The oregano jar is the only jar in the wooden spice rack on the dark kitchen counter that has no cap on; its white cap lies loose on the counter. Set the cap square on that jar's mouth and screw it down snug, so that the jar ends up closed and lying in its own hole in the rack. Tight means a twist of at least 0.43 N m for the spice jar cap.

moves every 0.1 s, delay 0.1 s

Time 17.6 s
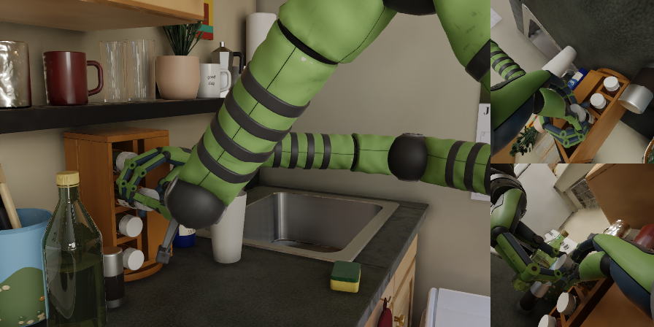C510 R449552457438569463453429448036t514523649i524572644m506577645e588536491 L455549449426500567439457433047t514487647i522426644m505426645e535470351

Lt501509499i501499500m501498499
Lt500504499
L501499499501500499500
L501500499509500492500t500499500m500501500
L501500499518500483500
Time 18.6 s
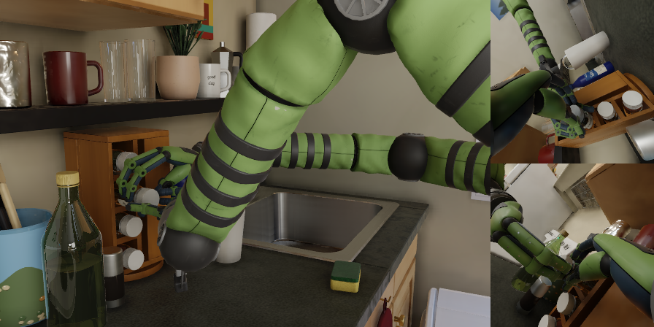C510 R449552457438569463453429448036t514523649i524572644m506577645e588536491 L455550450426501567435524428052t515493646i523426644m506425644e522481348

L501500499551500456500
L501500499552500457500
L501500499552500457500
L501500499552500457500
L501499499551500456500
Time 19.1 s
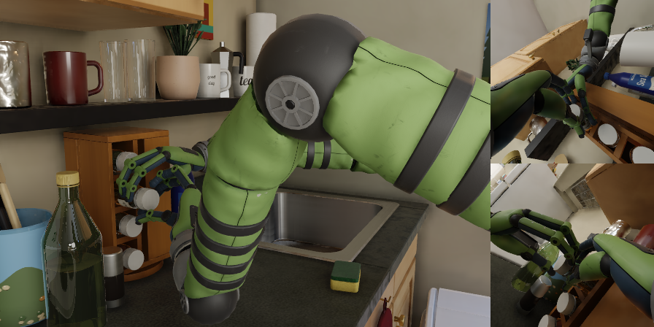C510 R449552457438569463453429448036t514523649i524572644m506577645e588536491 L456551450426501568473591469052t515493646i523426644m506425644e510500346

L501499499551499456500
L501499499550499457500
L501500500546499460500
L501500500540499466500t500497500i500504499m500503500
L501500500527499477500t500492501i500510500m500509500
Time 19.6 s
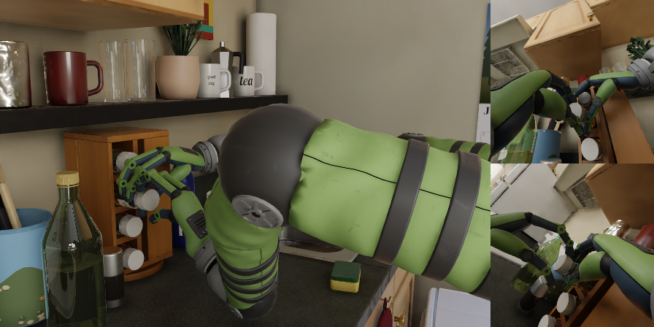C510 R449552457438569463453429448036t514523649i524572644m506577645e588536491 L456551450426501568529591530051t515492646i523426644m506426644e504517345

L501500500515500487500t500488501i500512500m500512500
Lt500497500i500502499m500500499
Lt501487501i499507496m500500498
Lt502472501i498516493m500505496
L501499499498500502500t502463499i497522492m500510496
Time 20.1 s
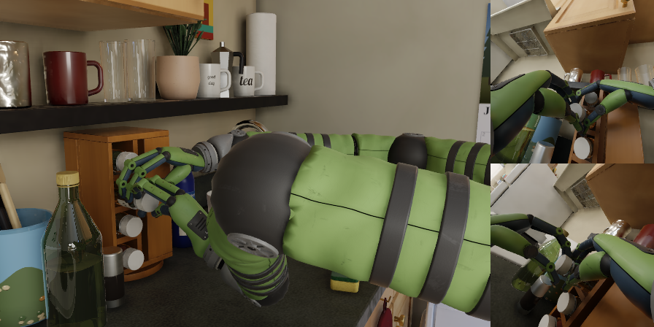C510 R449553457438569463453429448036t514523649i524572644m506577645e588536491 L456551451426500568539582542037t515482647i524430643m506431643e503520345

L501499499491500509500i497523492m500511496
L500499499480500518500t502464497i496527491m500515496
Rt503534495i497472490m499481494 L499499499468500529500t503464497
L499499498458500538500
L499499498451500544500
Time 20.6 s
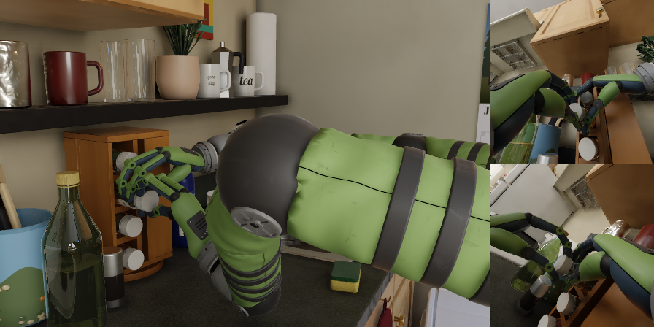C510 R449553458438569463453429448036t513523648i525572644m506577645e588536491 L456551450426500568510599511035t514481648i523431644m506431644e505513346

L498499497448500546500
L498498497447500547500
L498498497448500546500
L498497497452500543500
L499497498458500537500
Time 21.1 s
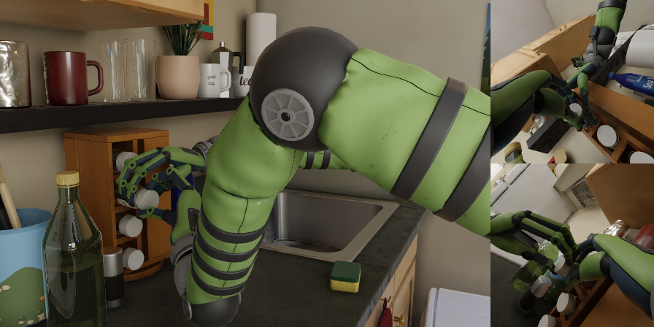C510 R449552458438569463453429448036t512523648i525571644m506577645e588536491 L455551450426500567453572448035t513481648i523431644m506431644e513495347

L499497498471500526500
hold
L500499499493500506500
hold
Lt505464497
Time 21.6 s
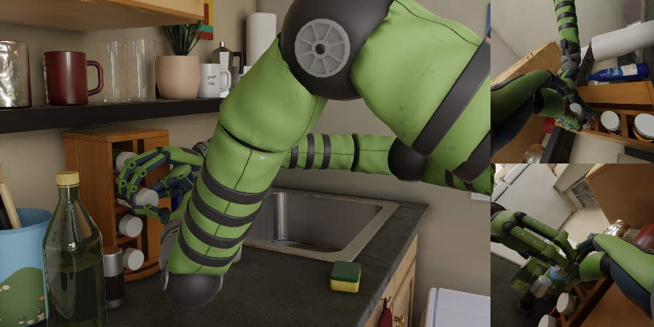C510 R449552457438569463453429448036t512523648i525571644m506577645e588536491 L454550449426500567442551436035t513481648i523431644m506431644e518488348

hold
hold
hold
hold
hold
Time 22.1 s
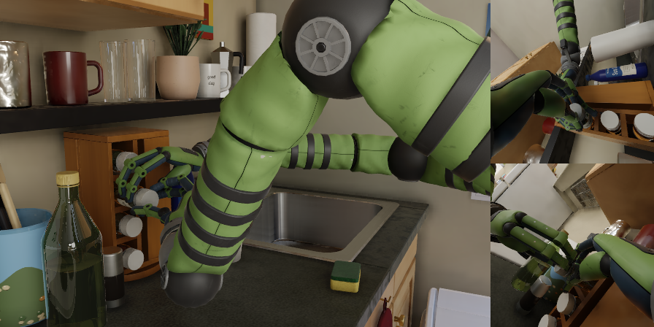C510 R449553457438569463452429448036t512523648i525571644m506577645e588536491 L454550449426500567442551436035t514482647i523431644m506432644e518488348

hold
hold
hold
L501499500495500504500
L501499500490500508500
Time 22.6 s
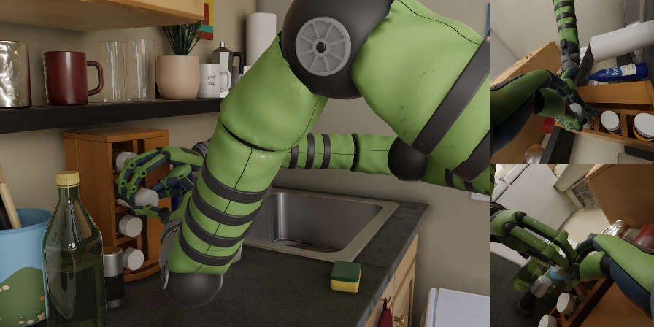C510 R449553457438569463452429448036t512523648i525571644m506577645e588536491 L454550449426500567442550436035t514482647i523431644m506432644e518487348

L501498499486500512500
L501498499485501513500
L500498499484501514500
L500498500484501514500
L500498500484500514500
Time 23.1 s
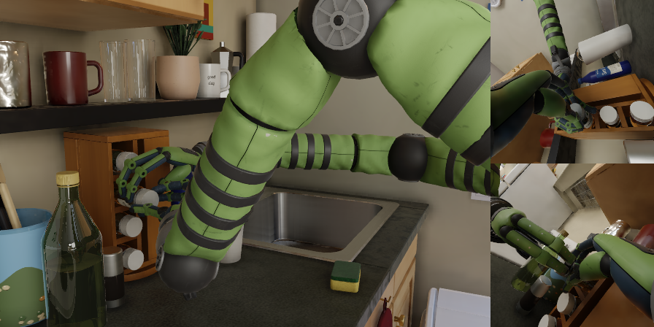C510 R449553458438569463453429448037t513522648i525571644m506577645e588536491 L454550449426500567435524428035t517482648i523431644m505432644e522482348

L501499500484500514500
L501499500484500514500
L501499500484500514500
L501499500486500512500t498464497i498526491m501512495
L501500499489500509500
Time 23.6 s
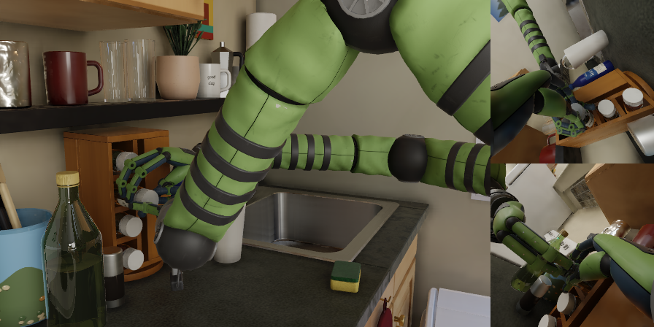C510 R449553458438568462453429448037t513522648i525571644m506577645e588537491 L454549450426499567433501426035t520482648i522431644m505433644e527477350

L500500499492500507500t496464497
L500501499493500506500
L500501500493500505500t495464497
R501499499500500500500 L501499499500500500500
Lt494464496
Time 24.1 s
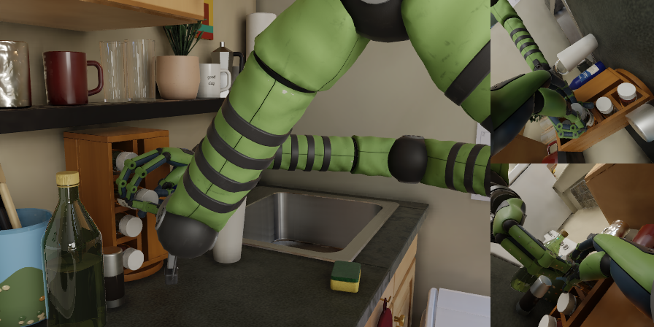C510 R449553457437568462453428449037t513522648i525571644m505577645e588537491 L454549449426499567433491426035t519482648i523431644m505433644e529475350

hold
hold
Lt495464497i498525491
hold
hold
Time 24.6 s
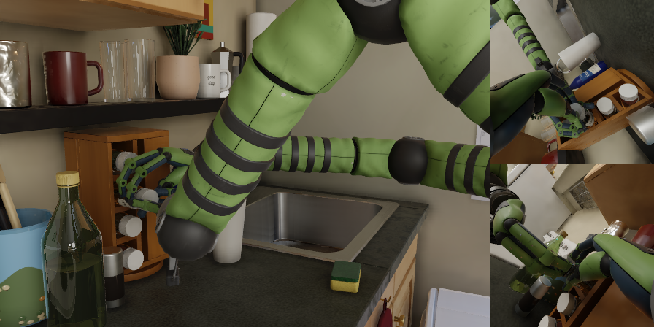C510 R449553457437567462454427449037t513522648i525571644m505577645e589538491 L454549449426499567433494426035t515481647i524431644m505433644e528476350

hold
hold
hold
hold
hold
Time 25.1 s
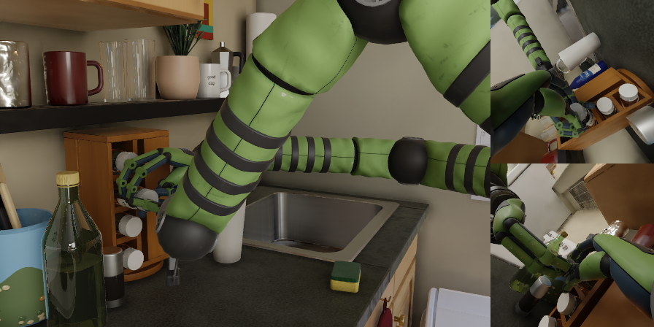C510 R449553457437567462454427449037t513522648i525571644m505577645e588538491 L454549449426499567433494426035t515481647i524431644m505433644e528476350

hold
hold
hold
hold
hold
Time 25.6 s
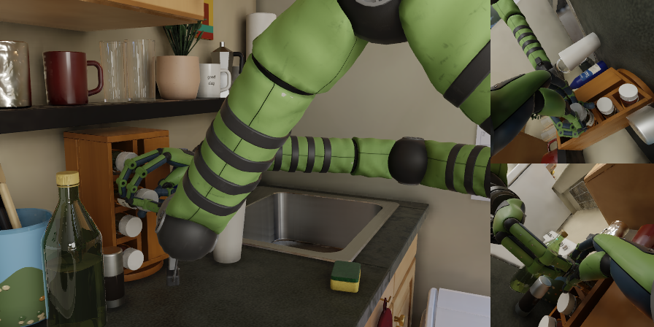C510 R449553457437567462454427449037t513522648i525571644m505577645e588538491 L454549449426499567433494426035t515481647i524431644m505433644e528476350

hold
hold
hold
hold
hold
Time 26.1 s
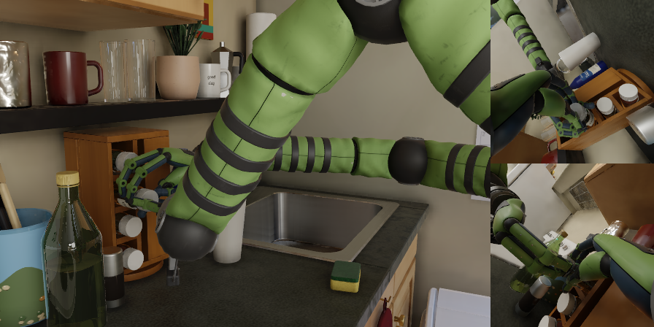C510 R449553457437567462454427449037t513522648i525571644m505577645e588538491 L454549449426499567433494426035t515481647i524431644m505433644e528476350

hold
hold
hold
hold
hold
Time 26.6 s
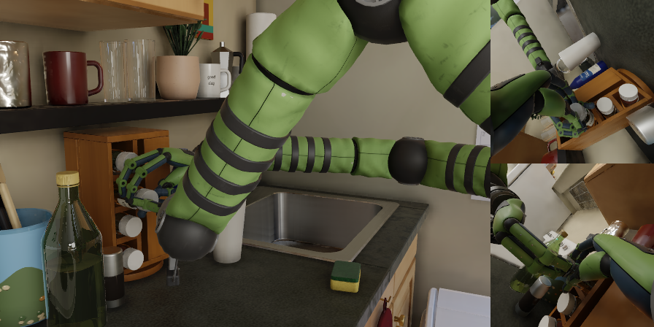C510 R449553457437567462454427449037t513522648i525571644m505577645e588538491 L454549449426499567433494426035t515481647i524431644m505433644e528476350

hold
hold
hold
hold
hold
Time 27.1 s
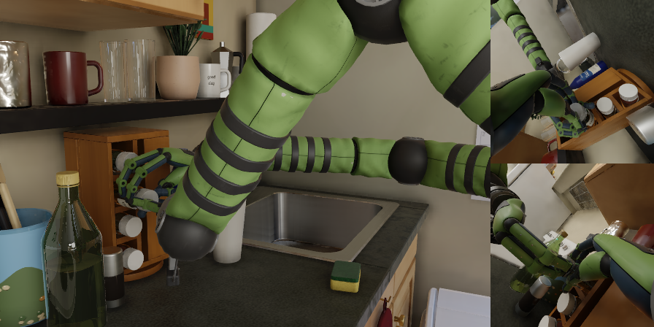C510 R449553457437567462454427449037t513522648i525571644m505577645e588538491 L454549449426499567433494426035t515481647i524431644m505433644e528476350

hold
hold
hold
hold
hold
